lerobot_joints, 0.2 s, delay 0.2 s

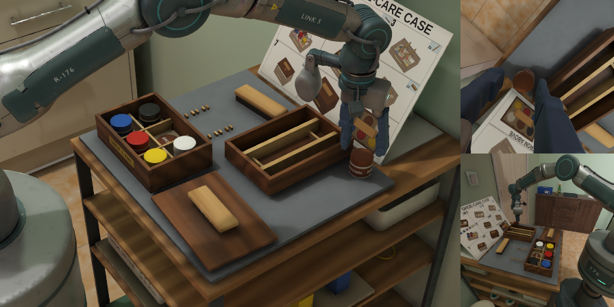R joints 65 57 60 0 62 -44, 332 -650 92, 0 0 -100, 36 93 0, 56. Torso joints 167. Base. Camera -856 -491 1035, 77 5 -64, 7 -100 0
{"j1.pos": 65.1, "j2.pos": 57.0, "j3.pos": 60.4, "j4.pos": 0.0, "j5.pos": 62.4, "j6.pos": -44.2, "grip.pos": 62, "t1.pos": 166.6, "forward.pos": 0.0, "left.pos": 0.0, "turn_left.pos": 0.0}

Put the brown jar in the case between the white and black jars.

{"j1.pos": 65.0, "j2.pos": 58.1, "j3.pos": 60.7, "j4.pos": -0.1, "j5.pos": 60.8, "j6.pos": -44.3, "grip.pos": 62, "t1.pos": 166.6, "forward.pos": 0.1, "left.pos": -0.1, "turn_left.pos": 0.0}
